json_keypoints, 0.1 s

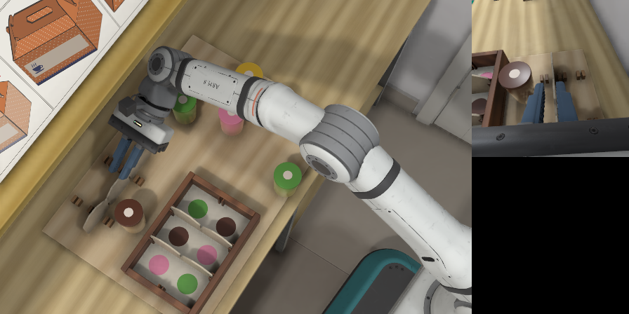R 743 204 112, -6 83 -55, 100 6 -2, 14. Base. Camera 313 392 1334, 21 -27 -94, -79 -62 0
{"arm": {"points": [749.7, 103.6, 178.0, 725.9, 202.7, 112.3, 760.2, 204.6, 111.8]}, "base": [0.0, 0.0, 0.000]}

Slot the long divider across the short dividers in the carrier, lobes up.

{"arm": {"points": [753.8, 104.6, 177.9, 730.7, 203.9, 112.4, 764.9, 206.1, 112.6]}, "base": [-0.1, 0.0, 0.000]}
